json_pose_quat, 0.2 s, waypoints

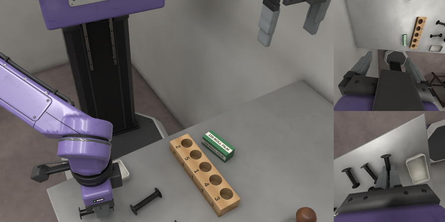R 603 -169 830, 1 0 -100, -99 11 -1, 10. L 543 237 1102, 0 0 -100, 0 -100 0, 94. Camera 960 -190 1457, -63 28 -72, 39 92 2
{"right": {"position": [0.603, -0.169, 0.830], "rotation": [0.001, -0.669, 0.743, -0.004], "gripper": 0.010}, "left": {"position": [0.543, 0.237, 1.102], "rotation": [0.000, -1.000, 0.000, 0.000], "gripper": 0.094}}

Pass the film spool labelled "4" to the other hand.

{"right": {"position": [0.600, -0.157, 0.865], "rotation": [0.000, -0.694, 0.719, -0.033], "gripper": 0.000}, "left": {"position": [0.543, 0.235, 1.101], "rotation": [0.000, -1.000, 0.004, 0.000]}}
